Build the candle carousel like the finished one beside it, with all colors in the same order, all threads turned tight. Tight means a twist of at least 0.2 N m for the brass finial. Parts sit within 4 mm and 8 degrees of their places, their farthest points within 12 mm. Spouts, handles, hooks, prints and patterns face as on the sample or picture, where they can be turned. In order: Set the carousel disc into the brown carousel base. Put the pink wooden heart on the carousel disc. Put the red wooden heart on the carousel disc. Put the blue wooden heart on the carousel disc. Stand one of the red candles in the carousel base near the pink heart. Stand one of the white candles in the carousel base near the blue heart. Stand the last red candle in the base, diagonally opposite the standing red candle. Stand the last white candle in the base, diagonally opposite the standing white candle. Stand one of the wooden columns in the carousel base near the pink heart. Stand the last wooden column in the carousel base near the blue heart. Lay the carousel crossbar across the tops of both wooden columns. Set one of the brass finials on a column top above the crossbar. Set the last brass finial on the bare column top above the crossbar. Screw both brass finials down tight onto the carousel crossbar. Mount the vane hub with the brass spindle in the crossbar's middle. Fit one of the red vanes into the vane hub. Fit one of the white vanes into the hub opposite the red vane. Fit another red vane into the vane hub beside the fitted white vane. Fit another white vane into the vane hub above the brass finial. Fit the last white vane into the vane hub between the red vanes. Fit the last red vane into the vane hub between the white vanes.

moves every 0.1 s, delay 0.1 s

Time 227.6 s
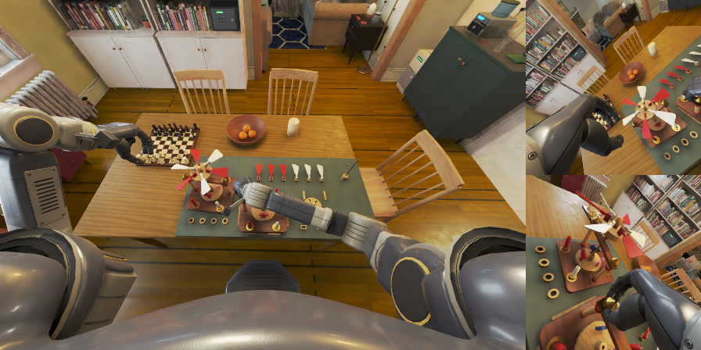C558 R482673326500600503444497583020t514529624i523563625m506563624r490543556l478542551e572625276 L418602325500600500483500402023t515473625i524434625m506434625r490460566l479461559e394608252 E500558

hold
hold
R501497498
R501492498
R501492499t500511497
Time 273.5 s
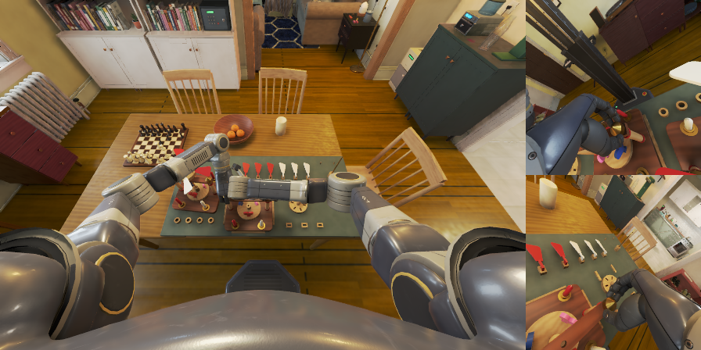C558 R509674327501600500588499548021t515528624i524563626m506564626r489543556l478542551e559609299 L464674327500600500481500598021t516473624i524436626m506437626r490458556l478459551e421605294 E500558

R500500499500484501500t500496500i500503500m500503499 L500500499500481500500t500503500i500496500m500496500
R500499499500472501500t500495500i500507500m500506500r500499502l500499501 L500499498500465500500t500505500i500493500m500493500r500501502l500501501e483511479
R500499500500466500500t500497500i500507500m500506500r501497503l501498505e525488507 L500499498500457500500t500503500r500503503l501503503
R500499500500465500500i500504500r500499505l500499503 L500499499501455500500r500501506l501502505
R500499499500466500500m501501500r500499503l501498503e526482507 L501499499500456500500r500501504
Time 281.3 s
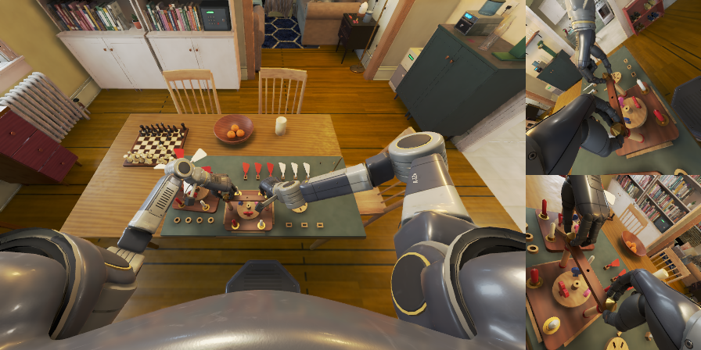C558 R508674327500600500450500587024t515526625i524565625m506565625r490540566l479539560e589581306 L464674327500600500401500486022t515473624i524436626m506436626r490460566l479461560e414625254 E500558

Ri500496500m500496500 Lt500493499i499502499m500503498r500500498l500500499
Ri500498500m500501500 Lt501488497i499504498m500505497r500500497l501500497
Rt500505499i499499499m500499499 Lt501488497i499505498m500506498r500500497
Rt501510498i499497499m500497499r500500498l500500498 Lt500493499i499504499m500504499r500500497l501499497
Rr500500497 Lr500500497
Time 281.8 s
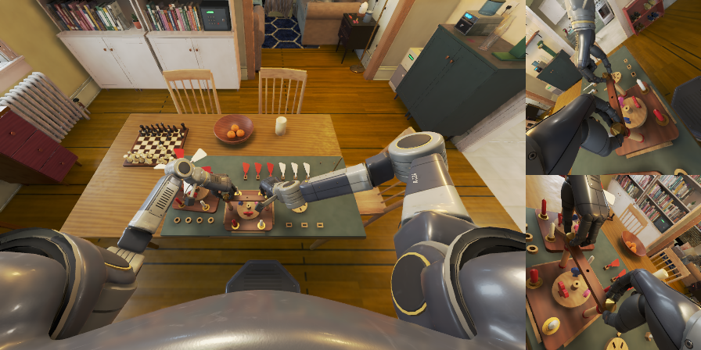C558 R508674327500600500450500587022t515526624i524562625m506563625r490540566l479539560e589581306 L464674327500600500401500486020t516472624i524437625m506437625r490460563l479461557e414625254 E500558

Rm500496499r500500497l501500497 Lt500494498r500500497l500500498
Ri499496499r500500497 Lr500500497l500500498
R501500499500503500500t500507499r500500497l501500497 L500500499500502500500
R501500499500516500500r500500497 L500500499500513500500r500499498l500499498
R500500499500530500500e489528495 L500499499500526500500e487483533
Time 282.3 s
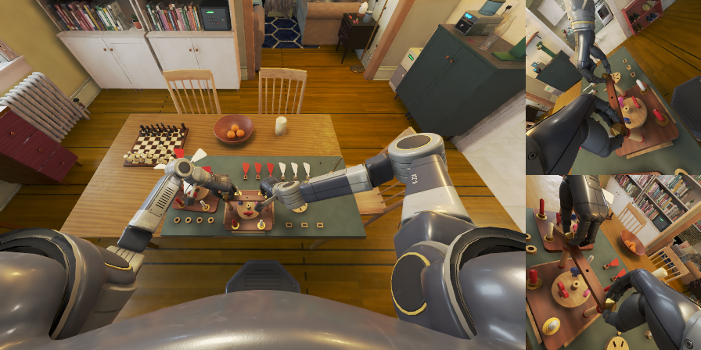C558 R509674327499600500454500589020t515527624i524562625m506563625r490540561l479539555e589582306 L464674327500600500401501490020t515472624i524437626m506437626r491460559l479460553e414625254 E500558

R500500499500535500500r500501497l500500498 L500499499500533500500
R501500499500535500500e479530495 L500500499500535500500t500491498i500505498m500505498r499499498l500499499
R501500499500535499500t502509498i499496499m500495498l500501498 L500500499500537500500t500490498
R501500498500534499500t502510498i499495499r500501498e474525495 L500499499500539500500l500499499
R501500498500533500500t502511497i499495498l500501499 L500499499500542500500i499505499r500499499l500500499
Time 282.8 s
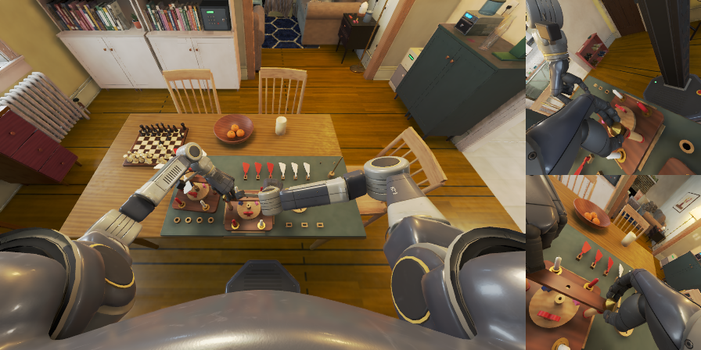C558 R509674327500600500518500598020t514527624i524561625m506563625r490541558l479540552e580597302 L464674327501600500414501552020t516472624i524437625m506437625r490458557l478458552e411615274 E500558

R500500498500533500500m499494497r499501499l500501499e473519494 L500500499500545500500t500494498i499504499m500504498r500498499
R500500498500534500500r499501499 L500499499501547500500
R500499498500534500500t502509498m500494498r499502499l500501499 L500499499501544500500m500504499e521481532
R500499498500535500500 L500499499500527500500t500492499i499505499m500505499
R500500498500533499500e474507497 L500499499500510500500t500491498m500505498
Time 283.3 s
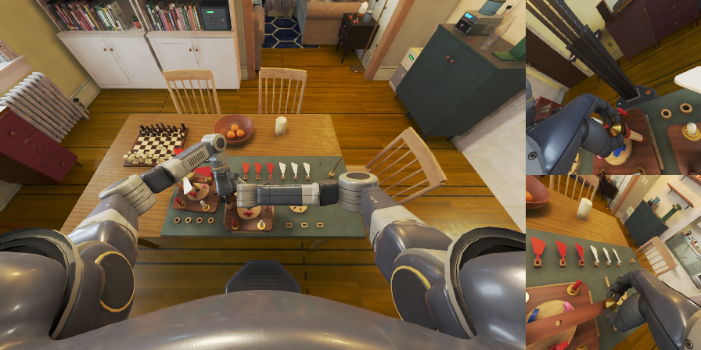C558 R509674327499600500573500568020t515528624i524562625m506563625r490543556l478542551e566608298 L464674327501600500478500598020t516472624i524436625m506437625r490457556l478458551e419605293 E500558

R500500498500520499500 Lt499490498i499506498m500506498
R499499498500507500500 Lt499494499i499505499m500504499
Li499504499
Lt500493498i499505499m500505498
Rt500507499i499495499m500495498 Lt500494499i499504499m500504499
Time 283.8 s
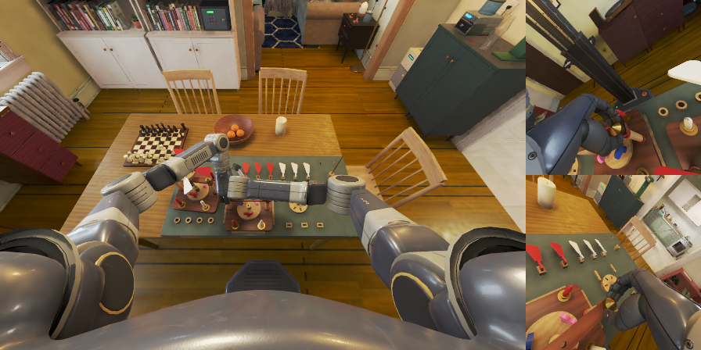C558 R509674326500600500588499547020t516528624i524562625m506563625r490543556l478542551e559610297 L464674327501600500482500598020t515472624i524437626m506436626r490457556l478458551e421604295 E500558

Rt500502500i500498500m500498500 L500500499500499500500t500498500i500501500m500501500
R500500499500498500500t500499500i500501500m500501500 Lt500501500i500499500m500499500
R500500499500497501500t500498500i500502500m500502500 L501500499500498500500t500502500i500498500m500498500
R500500500500494501500t500497500i500503500m500503500 L501500499500495500500t500503500i500497500m500497500
R500499500500483500500t500496500i500504500m500504500 L500499499500481500500t500504500i500496500m500496500
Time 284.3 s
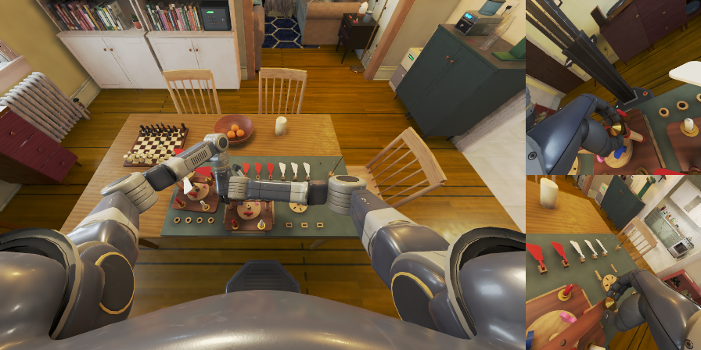C558 R509674326500600500587500549024t516527624i524565626m507566626r490543556l478542551e559610298 L464674327501600499479501598024t515474624i524435626m506435626r490457556l478458551e421604295 E500558

R500499500500472500500t500496500i499506500m500506500r500498504l500498504 L500499498501465500500t500504500i500494500m500494500r500502504l500502504
R500499500500467500500r500499504l500499503e526488506 L501499498500457500500m500496499l500501503e480516470
R500499499500466500500m500502500r500498507l501498505 L501499498500455500500r500502506l501502505
R501499499500466500500l501500503e528483507 L501499499500456500500l501500503
R501499499500466501500r500500503l500500503 L501500499500459500500r500500504l500500503
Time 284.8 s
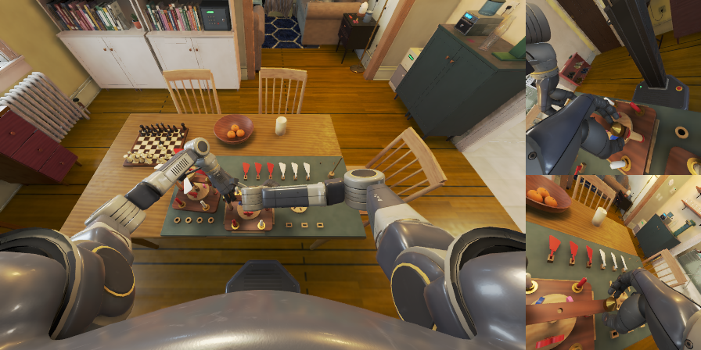C558 R509674327500600500549500587034t516523624i523571626m507572626r490541562l478540556e570606300 L464674327501600500421500562034t515478624i524428626m506429625r490459561l478460555e413611282 E500558

R501499500500466501500t499500500r500500502l500500502e527478506 L501499499500462500500r500500502l500500502e495518461
R501499499500467500500r500500502 L501499499500464500500r500500502
R501499499500467500500l501500501e523473506 L500499499500466500500r500500502l501500501
R500500499500466501500r500500501l501500501 L500499499500469500500l501500501
R500499500500465501500e519468506 L501499499500481500500i500501500
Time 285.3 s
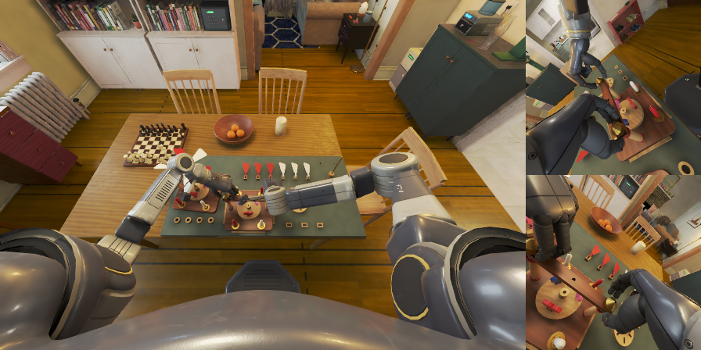C558 R509674327500600500487500599034t515522624i523572626m507571626r490540565l478540558e584594303 L464674327501600500400501497034t515478624i524428626m506429625r490459565l479460558e411622260 E500558

R501499499500466501500 Ll500501501
R501499500500479500500l500499501
R500500500500493500500
hold
hold
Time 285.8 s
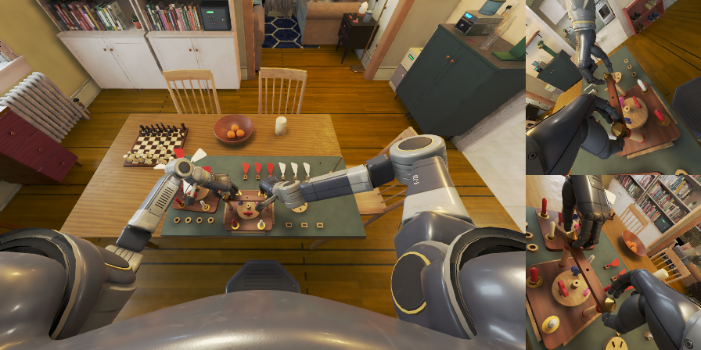C558 R509674327500600500450500586034t515522624i523572626m507571626r490540566l478539560e590582305 L464674327501600500401501486034t515478624i524429626m506429625r490459566l478461559e413624254 E500558

R500499498
hold
Rt500505500i500494500m500494500 Lt500495500i500507500m500505500
L500500499
Rt500505500i500494500m500494500 L500501498t500495500i500507499m500505500
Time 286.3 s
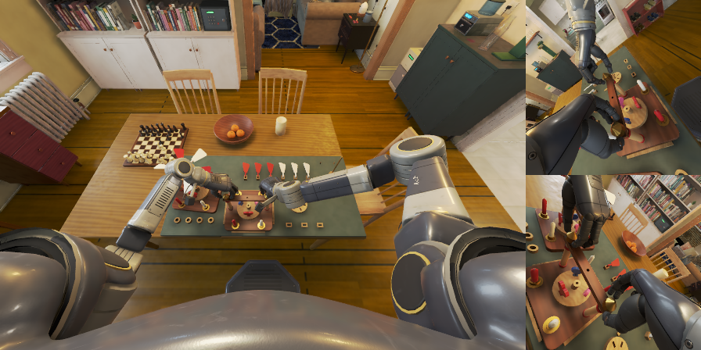C558 R509674327500600500450500587029t515525624i523568626m507568626r490540566l478539560e590582305 L464674327501600500401501486028t515475624i524433626m506431625r490459566l478461559e413624254 E500558

Rt500505500i500494500m500494500 Lt500495500i500507499m500505500
Rt500499500i500494500m500494500 Lt500501500i500501500m500505500
Ri500493499m500499499 L500499499m500505500
Rt501506499i500498499m499497498 Lt501495499i499503499m500501499
Rt501512498i499497499m499496498r500500498l501501498 Lt501490498i499505499m500502498r500500498l500499498
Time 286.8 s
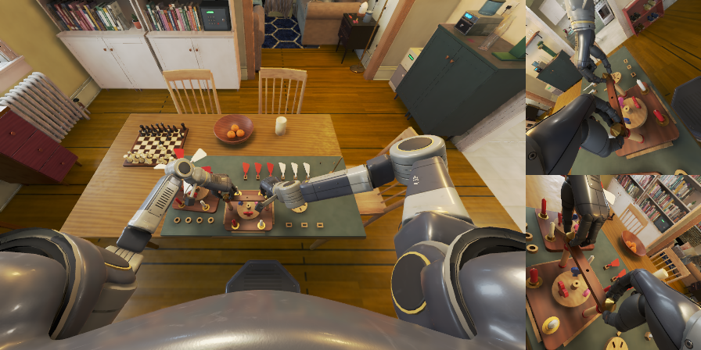C558 R509674327500600500450500587022t515525625i524561626m507563626r490540566l478539560e590582305 L464674327501600500401501486023t515475625i524437626m506437626r490459566l478461559e414624254 E500558

Rt501514497i499496498m500495498r500500497 Lt501490498m500503498r500500497l501500497
Rt501510498l501501497 Li499505498r500500497l501499497
Rr500500497 Li499506498r500500497l501499498
Rr500500497l500500498 Lr500500497l501499498
R500499499500509500500r500500497l500500498e497506500 L500499499500507501500t500491498m500504499r500500497l500500498
R500499499500524500500 L500499499500520501500r500500497l500500498
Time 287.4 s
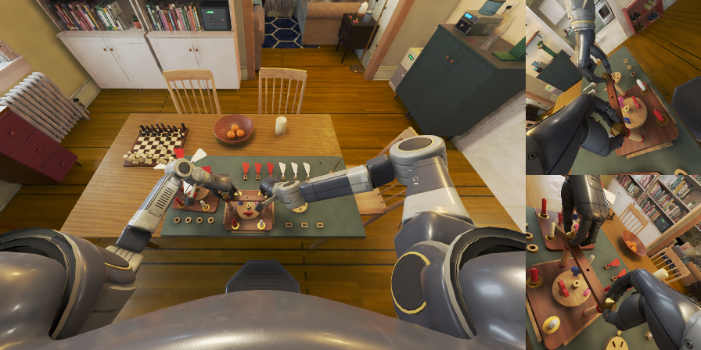C558 R509674327500600500450500587020t515528625i524562625m507563625r490540562l479540556e590582305 L464674327501600500401501486021t515472624i524437625m506436625r490459561l479460555e413624254 E500558

R500500499500534500500r500501497l500501498e485531494 L500500499500530500500l500500498
R500500499500536500500 L500499499500534499500r500499497l500499498
R500500498501535500500t502511497i499495499r500501498l500501498e477529494 L500499499500536500500l500499498
R500499498501535500500t502512497m499494498r500501498l500501498 L500500499500538500500t500490497m500505498
R500499498500534500500t502512497i499494499e473523495 L500500499500541500500i499507498r499499499l500499499
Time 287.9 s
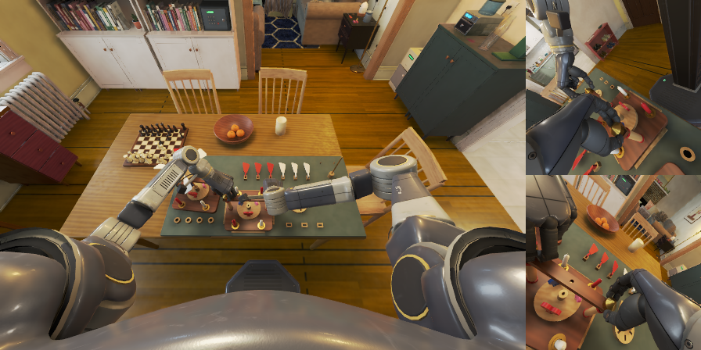C558 R509674327500600500504500600020t514528625i524562625m507563625r490541558l478541553e582597302 L464674327500600500408500539021t515472624i524437625m506436625r490459557l478459552e410616272 E500558

R500500499500533500500i499493498r500501499 L500499499500544500500t500489497
R500500499500534500500m500493498r500501499 L500499499500546500500r500499499e518478540
R500499498500534500500 L500499499500546500500r500499499
R500500498500534500500e471511496 L500499499500536500500
R500500498500535500500 L500499499500518500500
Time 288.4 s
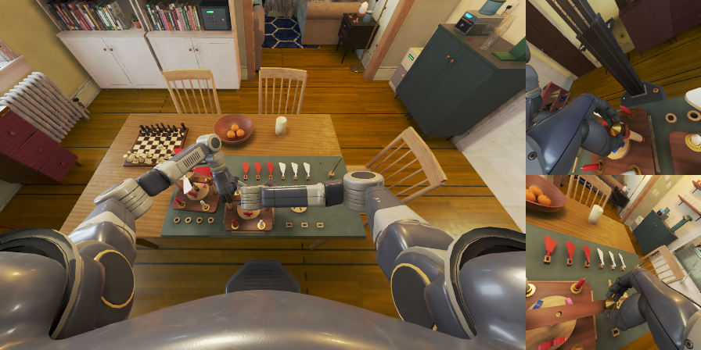C558 R509674327500600500563500577019t514529624i524562626m506563626r490543556l478542551e568608298 L464674327500600500466501594020t515472624i524437625m506437625r490457556l478458551e418605292 E500558

R500500498500528499500
R500500498500513499500t503508498i499495498m500495498
Rt502509498m500494498
Rt502510497i498493498
Rt501511497m500493497
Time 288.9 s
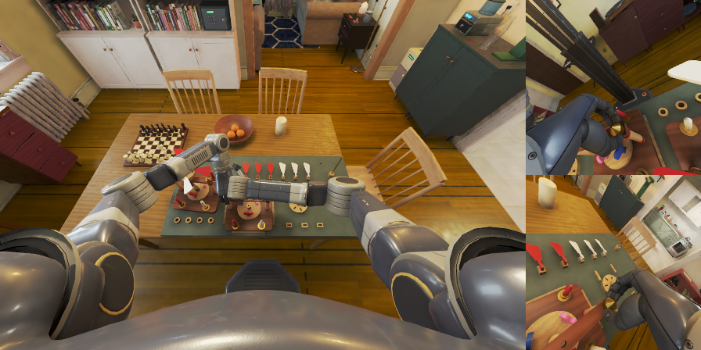C558 R509674326501600500588499547020t515529624i524563626m507563626r490543556l478542551e559611297 L464674327500600499481501598020t514472624i524437625m506436625r490457556l478458551e421604295 E500558

Rt501506499i499496499m500497499 Lt501494499i499504499m500503499
Rt499500500i501500500m499500500 L501499499501499500500t499500500i500501500m500501500
R500499499500498501500t500498500i500501500m500502500 Lt500502500i500498500m500498500
R500499499500497501500t500497500i500503500m500503500 L500499499500498500500t500503500i500497500m500497500
R500500499500490500500t500496500i500503500m500503500 L500499499500488500500t500503500i500496500m500496500
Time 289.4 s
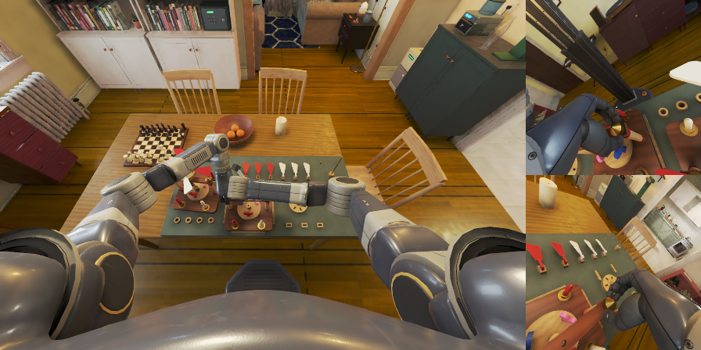C558 R509674326500600500588500548022t515528625i525564626m506565626r490543556l478542551e559611297 L464674327500600500480500598023t514473624i525436626m506435626r490457556l478458551e421604295 E500558

R500500500500478500500t500494500i500507500m500507500r500499502l500500501e516494504 L501500499500472500500t500504500i500493500m500495500r500501502l500501501
R501499500500469500500t500496500m500505500r500497503l500500503 L501500498500461500500i500495500m500496500r500503503l501502505
R501498499500465500500t500498500i499503499m500503499r500498506l500499504e528487506 L500499498500456500500t501501500r500502506l500501503e480516467
R500499498500465500500r500499504l501497504 L500499498500455500500i499499500r500501504l501502504
R501499499500466500500l501498504e528482506 L501499499500457500500t501500500l501502503
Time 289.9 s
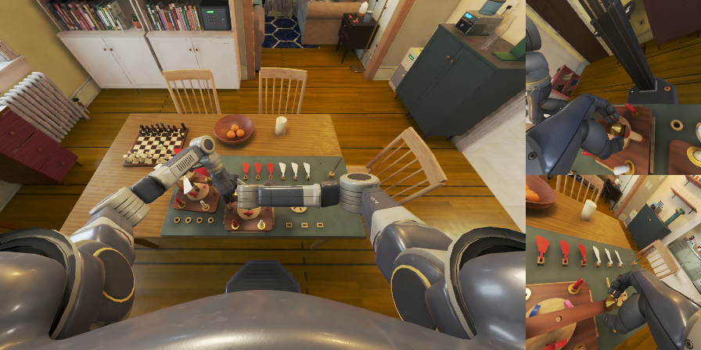C558 R509674326500600500560500580035t515522624i524572626m506572626r490540560l478541554e568607298 L464674327500600500433500574034t514478624i524429626m506429625r490460559l478460554e414610284 E500558

R501500500500467501500r500500502 L501499499501460500500r500500502l501501503
R501500500500467501500t500501500r500500502e527477506 L501499499501463500500r500500502
R501499499500467500500r500500502l500500502 L501500499500465500500r500500502l500500502e502517463
R501499499500467500500r500500502 L501500499500467500500r500500502
R500499499500466501500r500500502e521470506 L501499499500475500500r500500502
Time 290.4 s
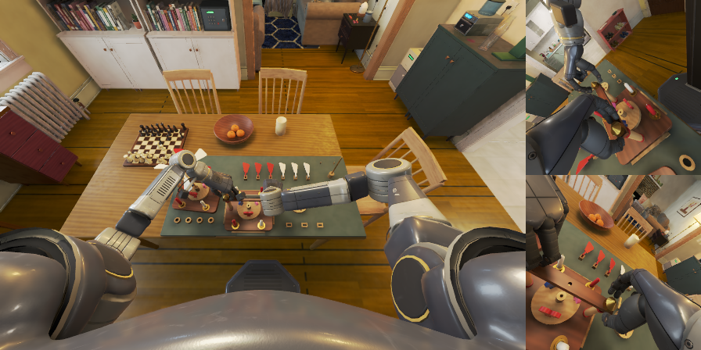C558 R509674327500600500500500600035t515522624i524571625m506572625r490540564l478539558e583596302 L464674327500600500400500509034t515477624i523428626m506429625r490460564l479461558e411620262 E500558

R500499499500464501500 L501499498500488500500r500500502
R501499500500472501500
R500500500500487501500 L500500499
R499500499
R500499499500500500500
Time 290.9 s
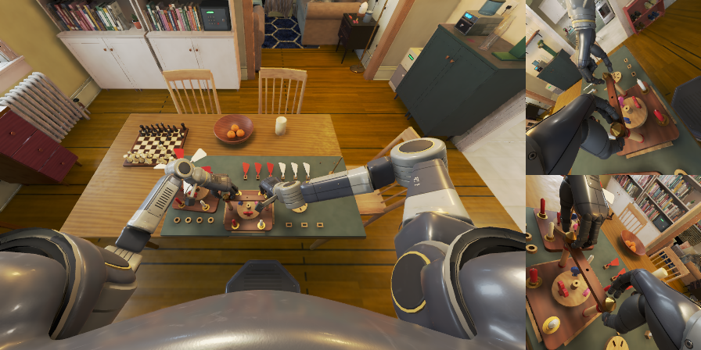C558 R509674327500600500450500587034t515522624i524571625m506572625r490540566l478539560e590583304 L464674327500600500401500486034t515477624i523428626m506429625r490460566l479461559e413624254 E500558

hold
R500499499
Rt500505500i500496500m500495500 Lt500496500i500506500m500505500
hold
R500500499t500505500m500495500 Lt500496500i500506500m500505500
